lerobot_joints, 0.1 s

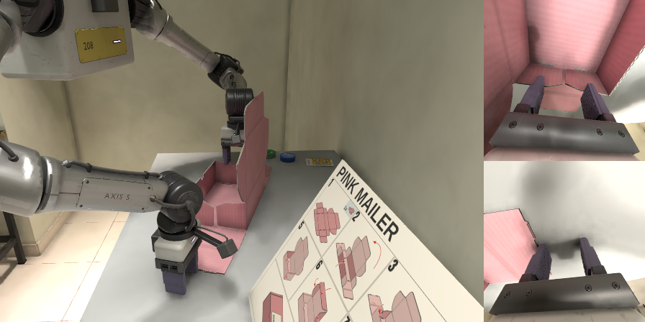R joints 42 58 -83 106 55 -66 56, 385 -315 16, 0 0 -100, -3 -100 0, 50. L joints 47 35 -79 111 52 -88 -19, 400 117 82, 0 -1 -100, -100 4 0, 63. Torso joints 423. Base. Camera 616 -825 483, -20 90 -38, 98 21 0
{"right_j1.pos": 42.2, "right_j2.pos": 58.0, "right_j3.pos": -82.6, "right_j4.pos": 106.2, "right_j5.pos": 55.0, "right_j6.pos": -66.1, "right_j7.pos": 55.9, "right_grip.pos": 53, "left_j1.pos": 46.8, "left_j2.pos": 34.5, "left_j3.pos": -78.9, "left_j4.pos": 110.7, "left_j5.pos": 52.3, "left_j6.pos": -88.1, "left_j7.pos": -19.2, "left_grip.pos": 67, "t1.pos": 423.4, "forward.pos": 0.0, "left.pos": 0.0, "turn_left.pos": 0.0}

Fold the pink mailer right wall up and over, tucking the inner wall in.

{"right_j1.pos": 41.9, "right_j2.pos": 57.5, "right_j3.pos": -82.6, "right_j4.pos": 105.7, "right_j5.pos": 54.5, "right_j6.pos": -66.0, "right_j7.pos": 56.2, "right_grip.pos": 53, "left_j1.pos": 46.0, "left_j2.pos": 34.4, "left_j3.pos": -79.6, "left_j4.pos": 109.9, "left_j5.pos": 51.2, "left_j6.pos": -87.1, "left_j7.pos": -19.3, "left_grip.pos": 67, "t1.pos": 422.3, "forward.pos": 0.0, "left.pos": -0.2, "turn_left.pos": 0.0}
